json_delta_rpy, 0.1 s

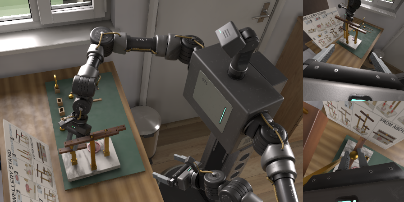R 656 -198 189, 38 21 -90, 50 -86 1, 25. L 416 141 357, 33 -83 -46, -94 -30 -13, 110. Base. Camera 885 645 1503, -38 -53 -76, -87 49 9

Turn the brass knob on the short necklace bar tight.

{"right": {"position": {"x": 0.3, "y": 0.0, "z": 0.0}, "rotation": {"roll": -0.1, "pitch": 0.0, "yaw": -0.2}, "grip": 0.36}}
